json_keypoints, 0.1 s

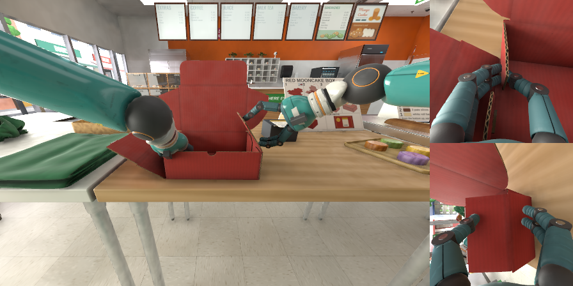R 609 -123 105, 49 70 -52, -2 -59 -81, 74, tips 0 -47 145, 12 44 147, -12 44 146. L 614 117 26, 76 4 -64, 6 -100 1, 0, tips 0 10 144, 12 -6 146, -12 -5 146. Base. Head 0 22. Camera 200 0 228, 93 0 -37, 0 -100 0
{"right": {"points": [550.1, -206.8, 167.7, 610.2, -95.7, 142.5, 608.1, -151.2, 67.0], "thumb": [0.0, -46.9, 145.3], "index": [11.5, 44.1, 146.6], "middle": [-11.5, 43.7, 146.3]}, "left": {"points": [522.9, 112.0, 103.0, 615.1, 107.4, 25.7, 613.8, 127.4, 25.6], "thumb": [0.0, 10.3, 144.5], "index": [11.5, -5.8, 146.4], "middle": [-11.5, -5.4, 146.2]}, "base": [0.0, 0.0, 0.000], "head": [0.000, 0.385]}

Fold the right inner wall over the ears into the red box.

{"right": {"points": [552.2, -182.6, 154.1, 611.3, -75.1, 114.9, 608.9, -139.6, 46.7], "index": [11.5, 44.2, 146.5], "middle": [-11.5, 44.0, 146.3]}, "left": {"points": [523.3, 113.4, 95.9, 616.0, 108.8, 19.2, 614.8, 128.8, 19.1], "thumb": [0.0, 3.4, 141.6], "index": [11.5, 0.3, 144.3], "middle": [-11.5, -0.5, 144.2]}, "base": [-0.1, 0.0, 0.000], "head": [0.000, 0.388]}
